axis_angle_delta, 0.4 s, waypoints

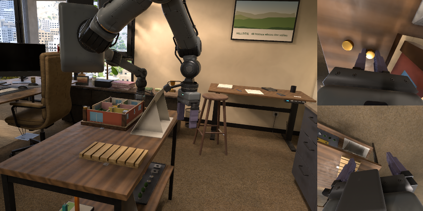R 366 -388 244, 0 0 -100, 0 -100 0, 94. L 483 590 17, 0 0 -100, -59 -81 0, 26. Base. Camera -89 -1214 544, 36 90 -25, 93 -36 5

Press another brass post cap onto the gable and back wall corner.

right position: 0.0 0.0 0.0
left position: 0.0 0.1 2.9; rotation: 0.56 -0.43 0.71 0.1; gripper: 0.0
base: 0.0 0.0 0.0
